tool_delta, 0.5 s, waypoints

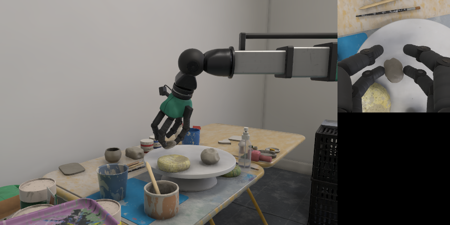R -6 208 808, -27 91 31, 75 0 66, 27, tips 18 -22 147, 18 21 146, -18 22 147, -18 -22 147. Camera 337, 0 16 99, 100 0 0

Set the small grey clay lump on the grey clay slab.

R587437539507501485501t500500500i500500500m500497500r500502500
